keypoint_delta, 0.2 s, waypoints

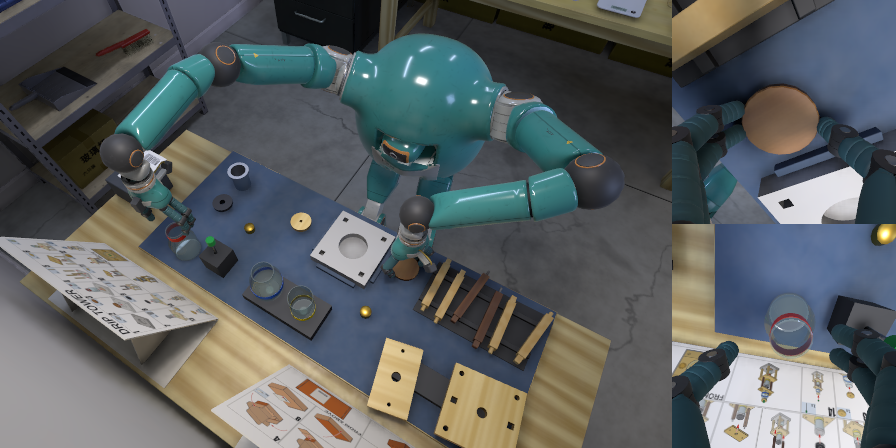R -414 799 515, -1 100 0, 95 1 -30, 81, tips 0 -49 146, 12 49 147, -12 49 147. L 144 915 448, 1 100 0, -88 1 -48, 61, tips 0 37 145, 12 -41 146, -12 -41 146. Base. Camera 943, -2 85 53, 100 3 0

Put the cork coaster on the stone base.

R500500499513501497487500505t500504500i500497500m500497500 L500490500512499506483501491t500487498i500516498m500516498 B500500500
